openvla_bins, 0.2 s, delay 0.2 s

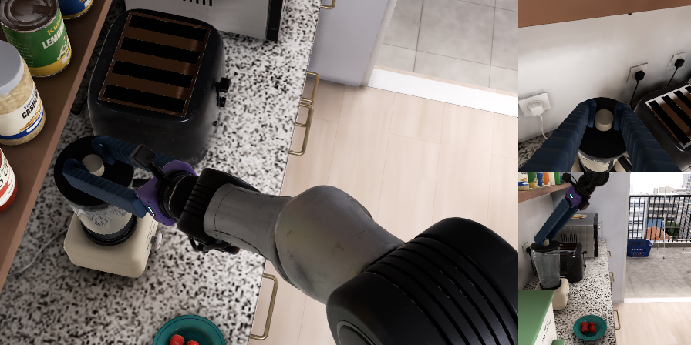R -281 -18 1229, -57 -16 81, 69 -63 36, 34. Camera 1478, 6 -44 -89

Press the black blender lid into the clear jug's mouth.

128 130 132 128 128 127 33
